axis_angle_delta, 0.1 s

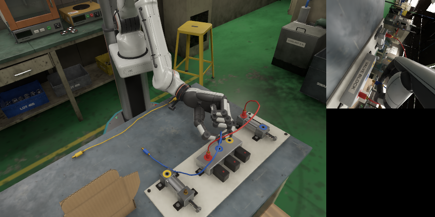R 818 93 926, 93 -19 -32, 20 98 0, 0, tips 25 52 155, 26 78 157, 9 64 90, -14 61 80, -31 59 72. Base. Camera 1202 -216 1476, -72 23 -65, 36 93 -6

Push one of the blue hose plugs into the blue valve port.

position: 0.0 0.0 0.0; rotation: 0.22 0.97 -0.11 0.1; thumb: 0.4 2.7 -1.6; index: 0.6 -2.6 -1.7; middle: 0.0 0.0 0.0; ring: 0.0 0.0 0.0; little: 0.0 0.0 0.0
base: 0.0 0.0 0.0
